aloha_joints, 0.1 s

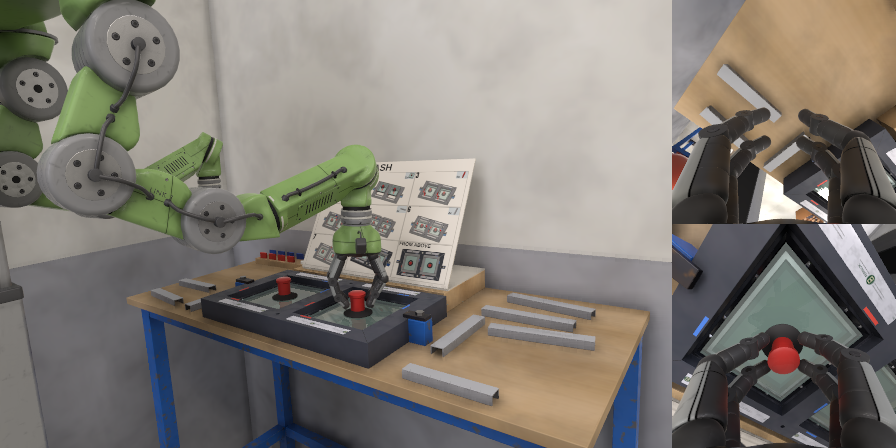R joints 12 -24 74 56 129 139 -19, 454 -267 58, -3 4 -100, -70 71 5, 31, tips 18 -23 147, 18 24 146, -18 23 147, -18 -23 147. L joints 4 -20 81 51 119 148 -111, 483 228 118, -1 1 -100, 69 -73 -1, 30, tips 18 23 146, 18 -23 146, -18 -23 146, -18 23 146. Torso joints 707. Base. Camera -238 -819 351, 75 64 -16, 64 -76 -7
[0.073, -0.345, 1.420, 0.889, 2.084, 2.585, -1.939, 0.24, 0.018, 0.023, 0.146, 0.018, -0.023, 0.146, -0.018, -0.023, 0.146, -0.018, 0.023, 0.146, 0.208, -0.413, 1.291, 0.975, 2.253, 2.423, -0.332, 0.24, 0.018, -0.023, 0.147, 0.018, 0.024, 0.146, -0.018, 0.023, 0.147, -0.018, -0.023, 0.147, 0.707, 0.000, 0.000, 0.000]

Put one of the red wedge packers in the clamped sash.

[0.107, -0.243, 1.324, 0.875, 2.112, 2.556, -1.851, 0.16, 0.018, 0.018, 0.146, 0.018, -0.018, 0.146, -0.018, -0.019, 0.146, -0.018, 0.018, 0.146, 0.207, -0.420, 1.334, 0.960, 2.222, 2.464, -0.360, 0.24, 0.018, -0.024, 0.147, 0.018, 0.023, 0.146, -0.018, 0.023, 0.147, -0.018, -0.023, 0.146, 0.707, 0.000, 0.000, 0.000]
